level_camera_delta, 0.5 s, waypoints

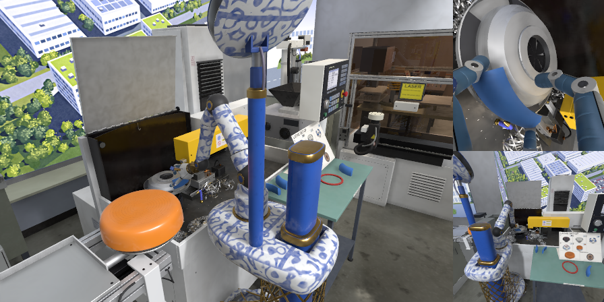R -305 701 1369, -64 54 54, 34 -43 83, 78, tips 0 -62 146, 16 9 141, -51 34 145. Base. Camera 947, -1 38 93, 100 4 0

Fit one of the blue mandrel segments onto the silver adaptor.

R492510502505498491485t501528499i500500500m525464495
